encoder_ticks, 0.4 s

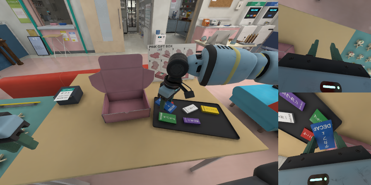R joints 138 42 -106 106 100 -82 28, 506 -199 898, 1 0 -100, -55 83 -1, 57. L joints 142 73 -98 131 103 -95 58, 380 318 939, 0 -1 -100, 0 100 -1, 40. Torso joints 343. Base. Head -9 41. Camera 219 -14 1251, 74 -12 -66, -16 -99 0
3618,2527,843,3256,3184,1117,2368,57,3667,2883,930,3537,3216,971,2704,40,343,0,0,2048,1940,2518

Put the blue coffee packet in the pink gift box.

3587,2335,870,3096,3206,1118,2540,54,3667,2884,930,3537,3215,972,2703,40,343,0,0,2048,1941,2518
